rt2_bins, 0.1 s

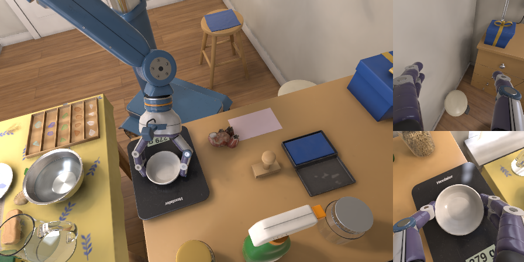R 493 -581 41, 23 -54 -81, -92 -39 0, 74, tips 0 -46 145, 12 44 146, -12 47 146. L 629 231 188, 82 -20 -53, -31 -94 -11, 126, tips 0 75 145, 12 -74 147, -12 -74 147. Camera 731 -732 556, -35 44 -82, 87 49 -11

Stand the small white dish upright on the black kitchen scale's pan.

0 128 128 128 128 128 128 135 128 128 128 128 128 128 128 128 128 128 128 128 128 128 128 0 128 128 128 128 128 128 128 128 128
